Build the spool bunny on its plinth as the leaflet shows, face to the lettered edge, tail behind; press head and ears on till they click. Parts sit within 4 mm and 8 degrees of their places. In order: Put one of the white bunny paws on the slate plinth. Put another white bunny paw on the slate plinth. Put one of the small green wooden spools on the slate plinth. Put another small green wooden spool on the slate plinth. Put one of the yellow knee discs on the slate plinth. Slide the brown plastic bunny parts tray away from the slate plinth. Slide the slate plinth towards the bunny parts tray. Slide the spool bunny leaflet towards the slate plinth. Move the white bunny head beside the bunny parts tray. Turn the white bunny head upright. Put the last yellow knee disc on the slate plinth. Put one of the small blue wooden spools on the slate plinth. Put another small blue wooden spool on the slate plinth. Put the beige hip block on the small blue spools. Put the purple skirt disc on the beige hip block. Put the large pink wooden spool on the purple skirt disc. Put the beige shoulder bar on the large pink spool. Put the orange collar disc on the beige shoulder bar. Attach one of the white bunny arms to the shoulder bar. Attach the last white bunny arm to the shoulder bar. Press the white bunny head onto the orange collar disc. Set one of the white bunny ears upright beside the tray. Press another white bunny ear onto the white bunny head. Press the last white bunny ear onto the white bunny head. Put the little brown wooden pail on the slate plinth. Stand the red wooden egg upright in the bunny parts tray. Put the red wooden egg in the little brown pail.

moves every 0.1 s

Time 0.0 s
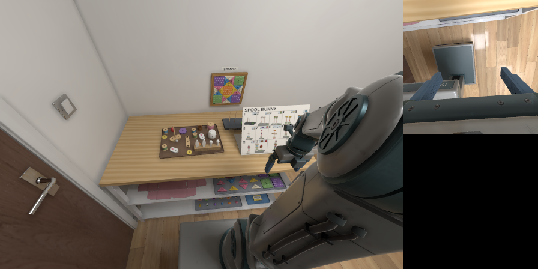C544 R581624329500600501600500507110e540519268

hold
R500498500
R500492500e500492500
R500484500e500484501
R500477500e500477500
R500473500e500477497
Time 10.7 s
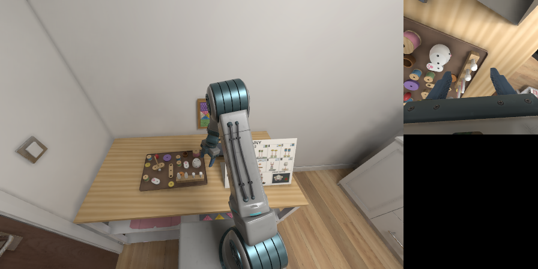C544 R504675377481597486555499416072e515548333

R458528528499517504500
R458528528499517504500
R458527528499516504500
R461527526500515504500
R468526523500513503500
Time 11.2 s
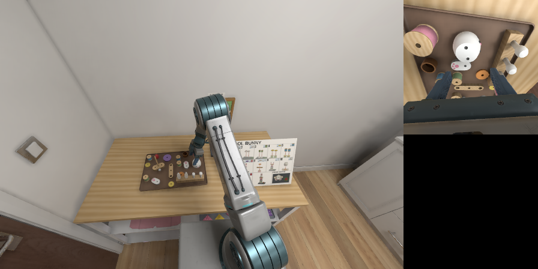C544 R483689390471595490529499404072e507564343

R479522515501509502500
R490518508501505501500
R498512503
R500507501
R500503500
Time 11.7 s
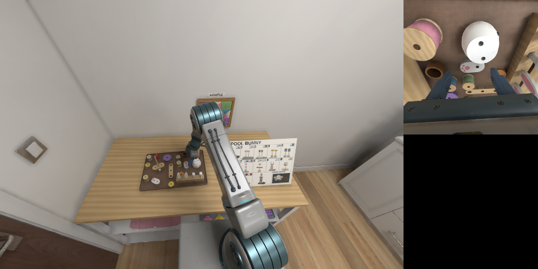C544 R477697394468595493521500402072e504572346

hold
R501500500
hold
hold
R494504497
R489509495500499500500
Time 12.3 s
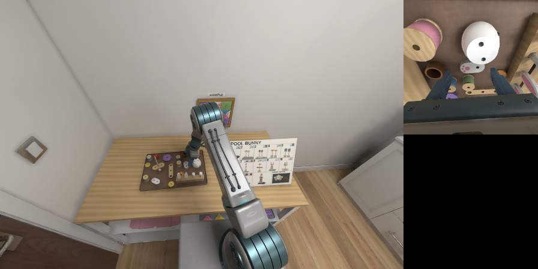C544 R477697394468595493521500402072e504572347

R489517495
R495522498
R499522499
R500517500
R500510500
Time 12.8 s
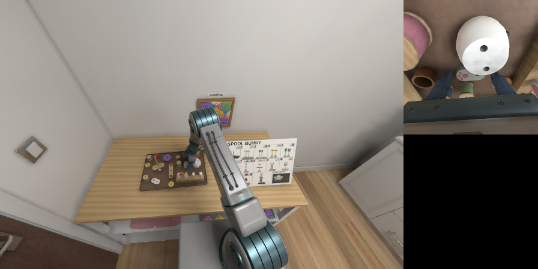C544 R473706393468595493522500402072e502579349

R501504500
hold
R500499500500500500460
R500499500500500500460
R500500500500500500460
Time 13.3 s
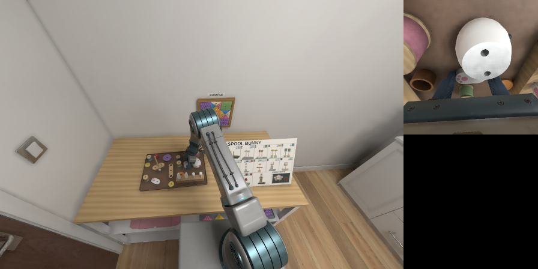C544 R473708393468595493522500402057e502580350

R500500500500500500490
R500500500500500500490
R500500500500500500490
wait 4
R500494500
R500486500
